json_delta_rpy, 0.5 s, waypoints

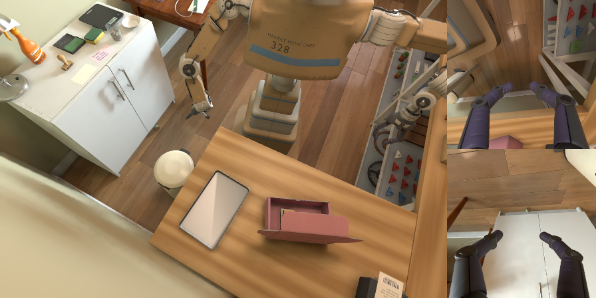R 127 -494 512, -21 -52 -83, 93 -37 0, 64, tips 0 -41 146, 0 40 147. L 265 451 828, 19 -7 -98, 34 94 0, 27, tips 0 22 146, 0 -22 146. Base. Camera 884 -93 1723, -42 -11 -90, -24 97 -1

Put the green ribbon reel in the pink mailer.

{"right": {"position": {"x": -0.1, "y": -0.3, "z": -0.3}, "thumb": {"thumb_x": 0.0, "thumb_y": -0.7, "thumb_z": 0.0}, "index": {"index_x": 0.0, "index_y": -0.2, "index_z": 0.0}}, "left": {"position": {"x": -0.4, "y": -0.5, "z": 0.3}, "rotation": {"roll": 0.1, "pitch": 0.0, "yaw": 0.0}, "grip": 0.22, "thumb": {"thumb_x": 0.0, "thumb_y": 0.2, "thumb_z": 0.0}, "index": {"index_x": 0.0, "index_y": -0.1, "index_z": -0.1}}, "base": {"forward": -15.1, "left": -148.3, "turn_left": -2.4}}
